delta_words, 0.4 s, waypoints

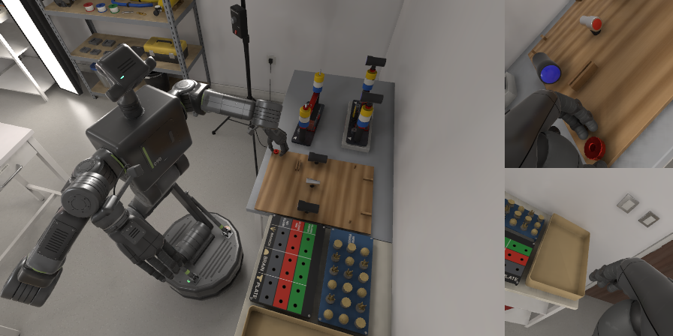R -253 677 276, 0 100 0, 84 0 -54, 96, tips 15 -12 123, 21 106 124, 4 106 125, -13 107 122, -28 104 102. L 67 1104 955, 1 100 0, -86 1 51, 34, tips 15 -22 125, 24 -73 125, 6 -71 125, -10 -40 66, -22 -39 60. Base. Camera 1126, -4 79 61, 100 5 0

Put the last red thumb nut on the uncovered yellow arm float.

R right 0 L left 1 down 1 tipaway 0 close 6t500501500i500506500m500508500r500500499l500500500
